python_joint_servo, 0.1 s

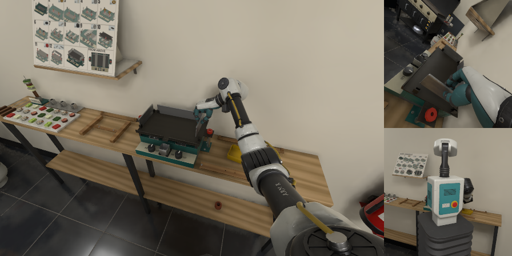R joints 47 31 67 61 -86 -49, 610 -377 162, 13 12 -98, 71 68 17, 0, tips 14 40 123, 23 53 125, 6 53 125, -10 43 56, -22 41 51. Torso joints 391. Base. Head -28 40. Camera 75 -45 662, 67 -36 -65, -47 -88 0
arm.servo_j([0.817, 0.542, 1.170, 1.065, -1.499, -0.860])
arm.gripper.move(0.000)
arm.move_thumb(0.014, 0.040, 0.123)
arm.move_index(0.023, 0.053, 0.125)
arm.move_middle(0.006, 0.053, 0.125)
arm.move_ring(-0.010, 0.043, 0.056)
arm.move_little(-0.022, 0.041, 0.051)
torso.move(0.391)
base.move(0.000, 0.000, 0.000)
head.move(-0.487, 0.697)

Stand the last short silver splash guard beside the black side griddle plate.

arm.servo_j([0.806, 0.575, 1.201, 1.097, -1.517, -0.843])
arm.move_thumb(0.016, 0.053, 0.118)
arm.move_index(0.022, 0.047, 0.123)
arm.move_middle(0.005, 0.045, 0.120)
arm.move_ring(-0.010, 0.042, 0.056)
arm.move_little(-0.021, 0.040, 0.052)
